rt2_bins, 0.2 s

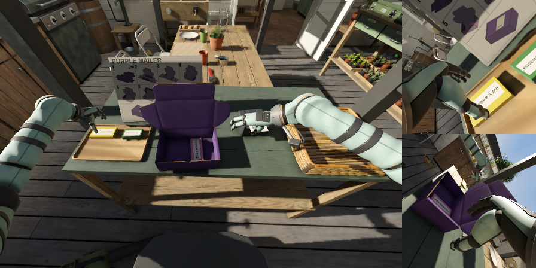R 478 -149 171, 29 21 -93, 14 95 26, 64, tips 13 1 104, 18 77 105, 4 78 105. L 596 455 76, 0 0 -100, -100 1 0, 72, tips 13 3 105, 18 -81 106, 3 -81 106. Base. Head 0 45. Camera 131 0 579, 63 0 -78, 0 -100 0

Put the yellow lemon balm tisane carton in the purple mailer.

0 128 128 128 128 128 128 54 128 128 128 128 128 128 128 128 128 125 132 114 128 126 131 51 127 125 128 128 131 128 128 131 128 128 128 128 128 128
